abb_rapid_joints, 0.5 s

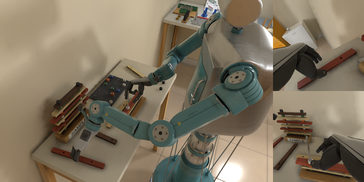R joints 34 23 -69 121 -9 -82 117, 421 1 124, 30 57 -76, 88 -47 0, 18, tips 15 23 124, 15 70 126, 6 43 72. L joints 52 20 -51 61 7 -87 113, 606 298 52, 24 -5 -97, -20 -98 0, 34, tips 15 -23 124, 21 -71 126, 4 -71 125. Torso joints 418. Camera 353 841 892, 4 -76 -65, -99 -10 6
T_ROB_R: MoveAbsJ [33.5,23.4,-69.3,120.8,-8.8,-82.4,117.2], vmax, fine, tool0;
T_ROB_R: g_MoveTo 17.9;
T_ROB_R: Set_thumb [15.3,23.4,124.4];
T_ROB_R: Set_index [15.3,70.0,125.7];
T_ROB_R: Set_middle [6.3,42.7,71.9];
T_ROB_L: MoveAbsJ [51.8,19.6,-51.0,60.6,6.9,-87.4,113.0], vmax, fine, tool0;
T_ROB_L: g_MoveTo 33.5;
T_ROB_L: Set_thumb [15.0,-22.7,124.4];
T_ROB_L: Set_index [21.3,-71.0,125.9];
T_ROB_L: Set_middle [4.5,-71.5,125.4];
Set_torso [418.4];

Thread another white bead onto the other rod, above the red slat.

T_ROB_R: MoveAbsJ [41.2,38.9,-62.7,122.2,13.9,-70.2,102.9], vmax, fine, tool0;
T_ROB_R: g_MoveTo 18.3;
T_ROB_R: Set_thumb [15.6,23.2,124.4];
T_ROB_R: Set_index [15.6,69.8,125.7];
T_ROB_R: Set_middle [6.3,43.8,74.5];
T_ROB_L: MoveAbsJ [51.7,19.6,-51.0,60.5,6.9,-87.4,113.0], vmax, fine, tool0;
T_ROB_L: Set_thumb [15.6,-23.2,124.4];
T_ROB_L: Set_index [21.3,-70.9,125.9];
